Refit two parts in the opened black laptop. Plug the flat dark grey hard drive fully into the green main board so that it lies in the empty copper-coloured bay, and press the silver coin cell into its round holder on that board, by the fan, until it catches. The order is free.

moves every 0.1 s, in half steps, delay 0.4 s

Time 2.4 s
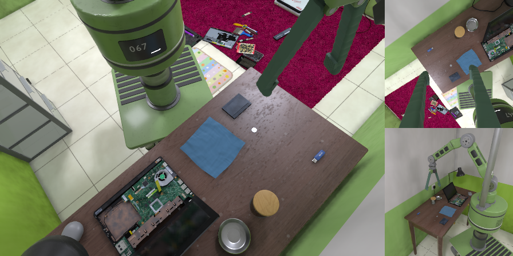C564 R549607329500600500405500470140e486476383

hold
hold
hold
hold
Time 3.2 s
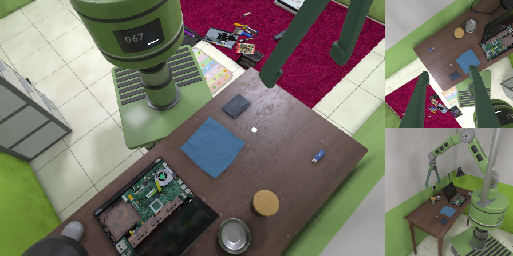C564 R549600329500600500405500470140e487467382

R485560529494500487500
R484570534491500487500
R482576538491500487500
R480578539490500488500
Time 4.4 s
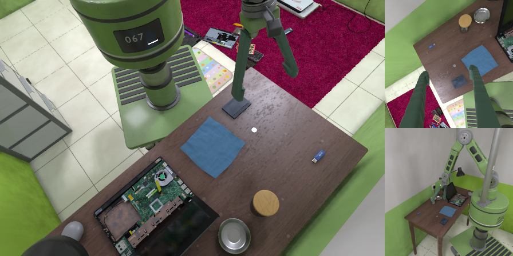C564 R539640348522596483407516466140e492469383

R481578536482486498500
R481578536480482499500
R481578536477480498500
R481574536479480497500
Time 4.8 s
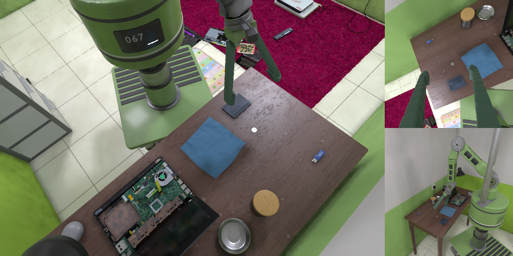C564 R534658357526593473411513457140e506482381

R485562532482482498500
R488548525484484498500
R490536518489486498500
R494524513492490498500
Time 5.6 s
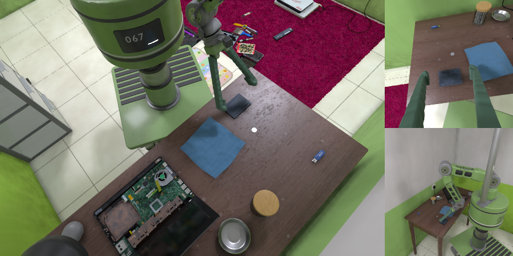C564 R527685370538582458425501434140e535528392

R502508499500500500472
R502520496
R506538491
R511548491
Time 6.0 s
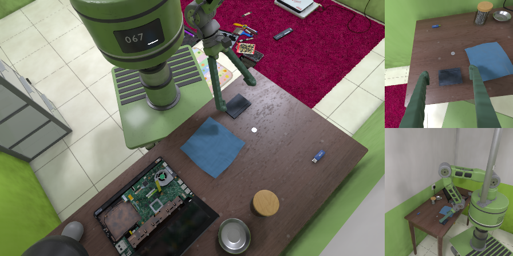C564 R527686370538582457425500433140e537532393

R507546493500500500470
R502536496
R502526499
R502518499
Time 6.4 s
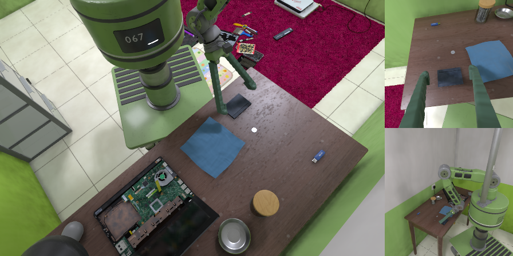C564 R528692369538582457425500433136e537536392

R500510500
R498506501501500502490
R498506501501500502490
R498506501500500500490
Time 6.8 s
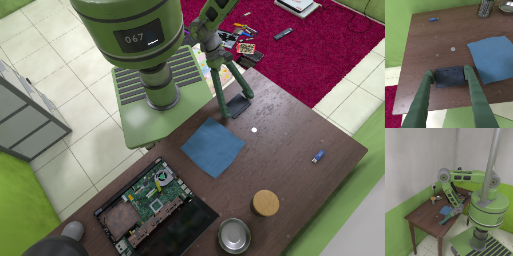C564 R529700368538582457425500433109e537545391

R497508499500500500487
hold
hold
hold
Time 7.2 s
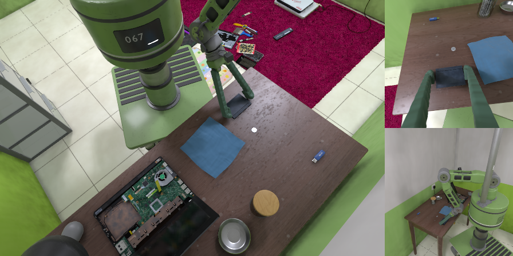C564 R530699368538582457425500433102e537545391

hold
hold
R499508498500500500490
hold
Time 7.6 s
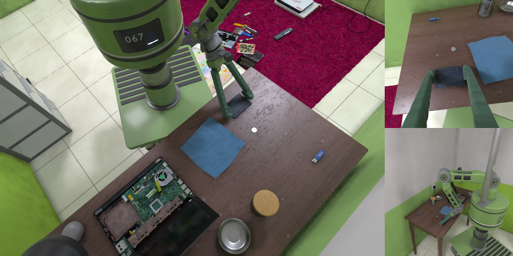C564 R529699368538582457425500433099e537545391

hold
R499498498503500501500
R499484498506500498500
R500456500511500498500
R496432498516500495500
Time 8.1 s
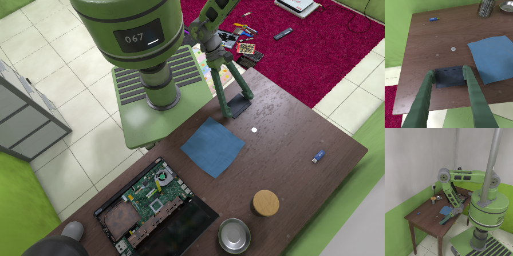C564 R529699368538582457426500433098e537545391

R478426481520506494500
R459434460523514492500
R441462443523520492500
R429488432521524491500
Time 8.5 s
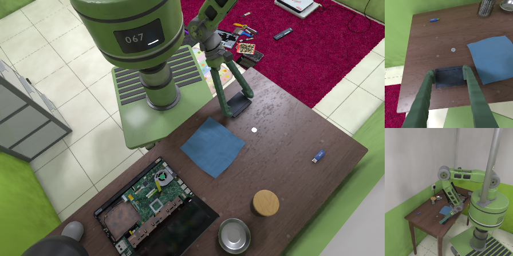C564 R529695368539583461425503433098e535539387

R426498427518526491500
R426498427516524492500
R426498427512524490500
R426500427510522489500
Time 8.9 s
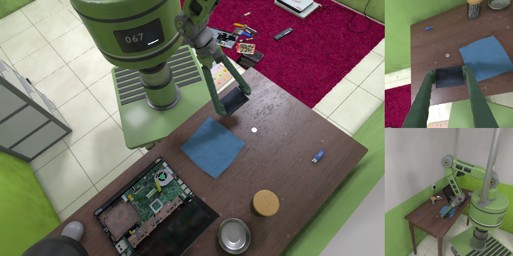C564 R521682361540587471420518443098e518521362

R425500425507520488500
R425500425505518489500
R426500427501514490500
R426498427499510491500
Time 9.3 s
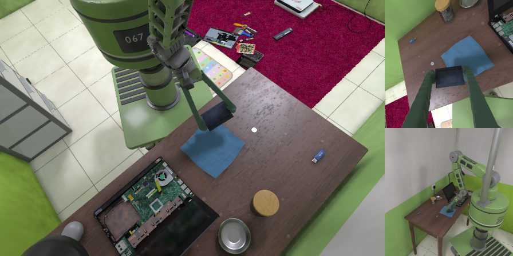C564 R505681345542587474413530461098e487519336

R426498427496506493500
R426498427494504494500
R427500426492502496500
R427500426490498499500
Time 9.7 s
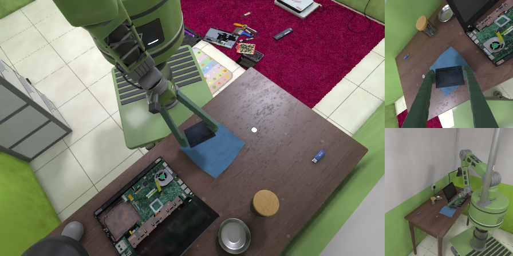C564 R488682328546584472412540474098e455520324

R426498427487494502500
R426498427486490504500
R426500427487488506500
R427500426487486509500
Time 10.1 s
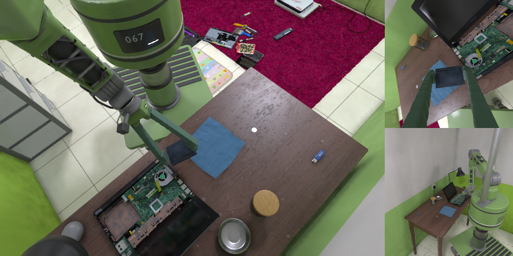C564 R472681312550580467414544475098e429520323

R427500426484484513500
R427502426484482515500
R429514425484480515500
R433526427485480517500
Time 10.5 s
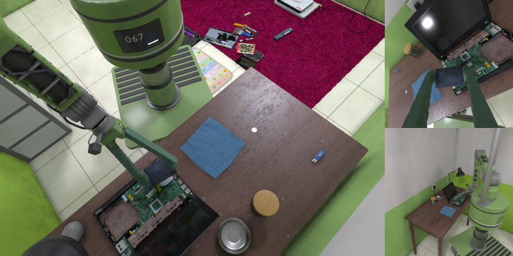C564 R455681295551578464415539464098e413521326

R442532433488480518500
R453534443490482518500
R468528459492488513500
R481520474494494509500
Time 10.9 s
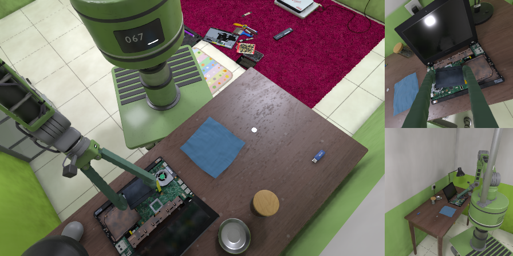C564 R439683279549578462419526448098e405523328

R491514487496496505500
R499512496
R500508500
hold
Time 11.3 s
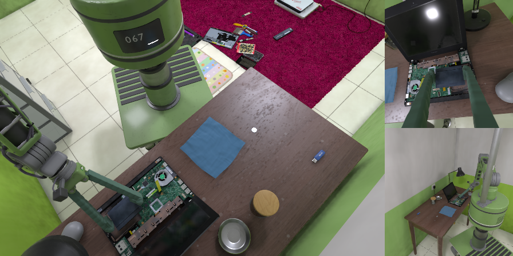C564 R429690266546581463425513435098e402532327

hold
hold
R504506502
R505510504
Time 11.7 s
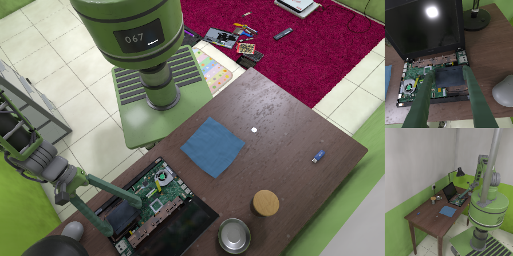C564 R428693265545581463426510434098e402535326

R505514504500498500500
R502514503
R501512502
R500508500500500500510
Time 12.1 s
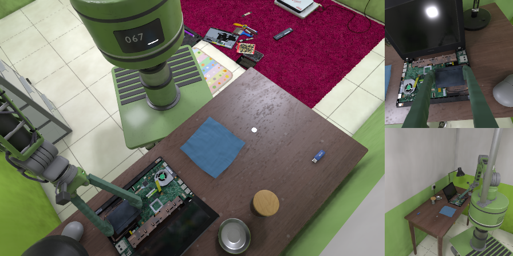C564 R428694265545581463426510434098e402535326

R500504500500500500506
hold
hold
hold
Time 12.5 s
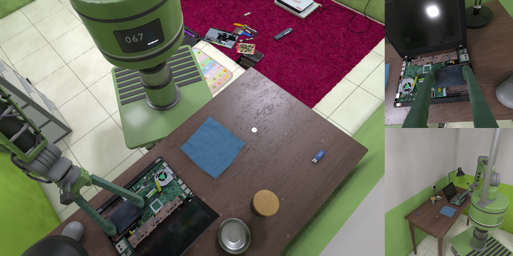C564 R428697266545581463427511433098e402538326

hold
hold
hold
hold
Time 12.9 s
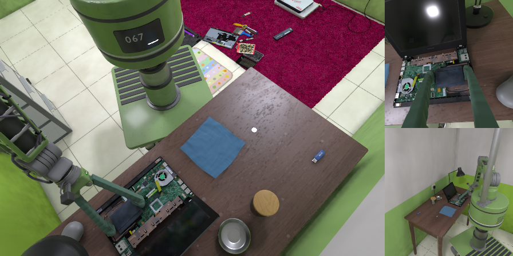C564 R428697266545581463427510433104e402538326

hold
hold
hold
R500502500500500500491
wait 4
R503500501502500499494
hold
hold
hold
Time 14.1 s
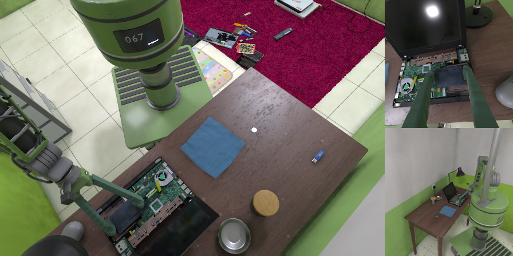C564 R428697265545581463426510433099e402538326

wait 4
R501500502
hold
R502500499
hold
hold
R500502500500500500510
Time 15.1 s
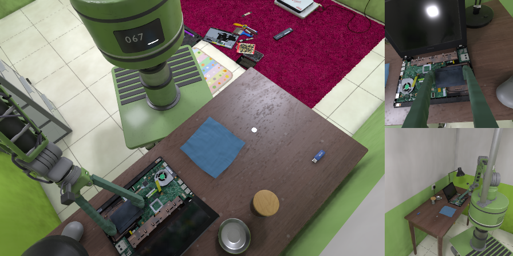C564 R429697266545581463427511433098e402538326

R500502500500500500506
hold
hold
hold
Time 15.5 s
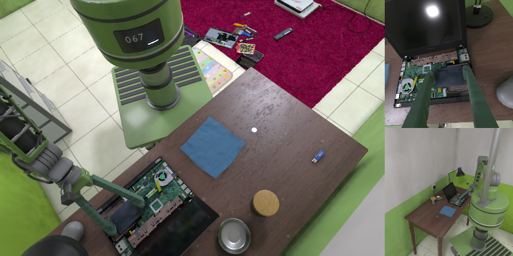C564 R429697265545581463426511433098e402538326

hold
hold
hold
hold
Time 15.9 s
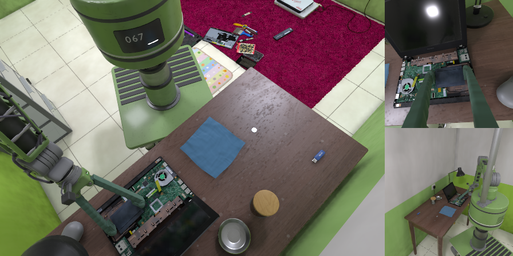C564 R429697266545581463426510433103e402538326

hold
hold
hold
R499500498500500500491
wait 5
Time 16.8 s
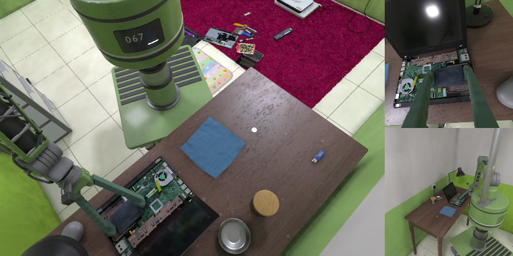C564 R429697265545582463426510433105e402538326

hold
hold
R503500501502500499495
hold
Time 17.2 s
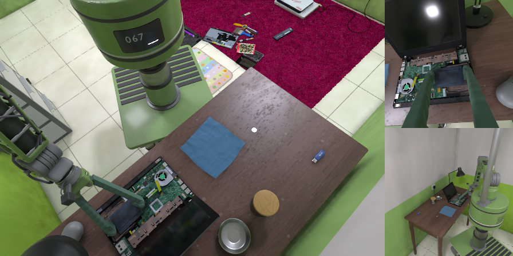C564 R428697265545582463426510433099e402538326

hold
hold
hold
R500500500
hold
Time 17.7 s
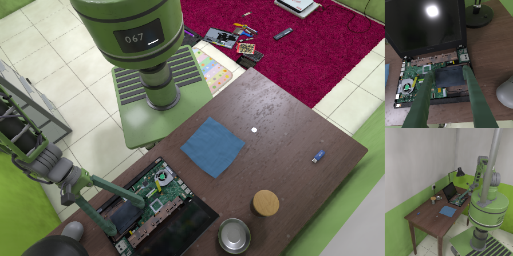C564 R429697265545582464426511433098e403538325

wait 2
R500500500500502500500
R500502500500502500510
R500502500500500500506
hold
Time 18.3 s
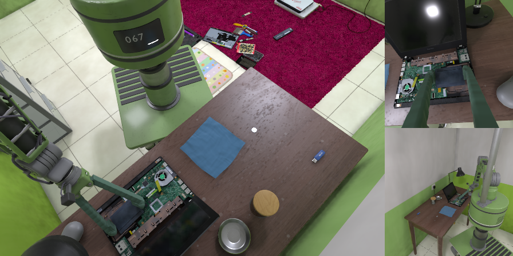C564 R429697265545582464426511433098e403538325

hold
hold
hold
hold
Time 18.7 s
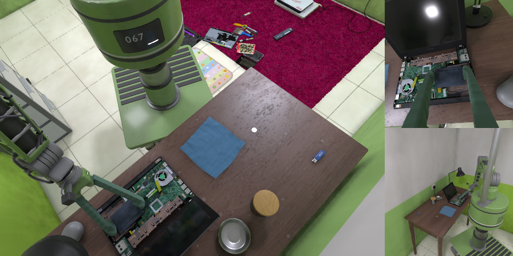C564 R429697265545582463426510434098e403538325

hold
hold
hold
hold
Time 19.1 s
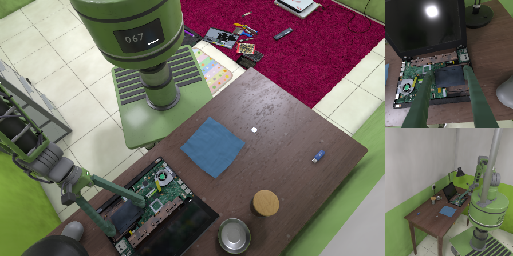C564 R429697265544582463426510434105e403538325

hold
R500498500498500501500
R502496499493500504500
R501492497489498509500
R499492498488498515500
R494492494488500515500
R489496490489500512500
R488498489493500507500
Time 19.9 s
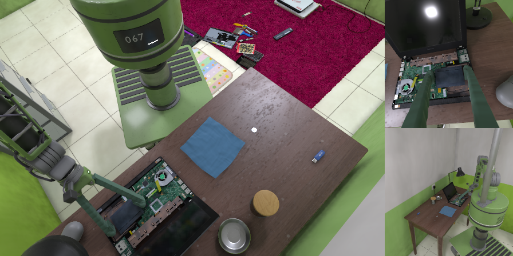C564 R429696265543581460426506433105e403537325

R489500490498500504500
R490500492
R492500491
R494500494
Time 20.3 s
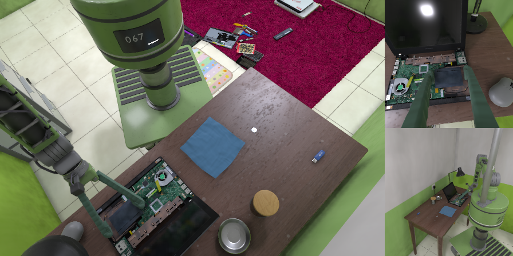C564 R427695264535582454426493433105e406534325

hold
hold
hold
hold
